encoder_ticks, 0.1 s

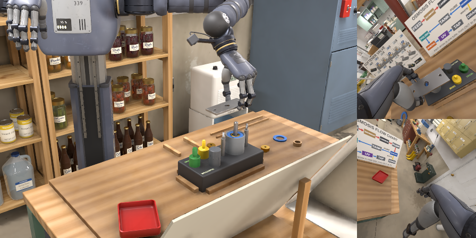R joints 113 21 -87 105 -103 91 -96, 507 -5 1224, 0 0 -100, 100 0 0, 96, tips 15 -12 123, 21 106 124, 4 106 125, -13 107 122, -28 104 102. L joints 97 93 -102 117 53 -69 68, 458 495 1038, 0 0 -100, -81 -58 0, 38, tips 14 -19 124, 24 -72 125, 6 -72 125, -10 -40 58, -21 -40 53. Torso joints 763. Base. Camera 1510 294 1445, -92 4 -40, 4 100 0
3332,2290,1053,3246,872,3083,951,96,15,-12,123,21,106,124,4,106,125,-13,107,122,-28,104,102,3148,3102,885,3378,2653,1267,2822,38,14,-19,124,24,-72,125,6,-72,125,-10,-40,58,-21,-40,53,763,0,0,2048

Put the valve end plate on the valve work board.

3332,2289,1053,3245,872,3083,951,96,15,-12,123,21,106,124,4,106,125,-13,107,122,-28,104,102,3108,3110,860,3457,2587,1265,2918,23,18,-55,112,22,-52,120,6,-55,119,-10,-41,57,-21,-41,52,763,0,0,2048
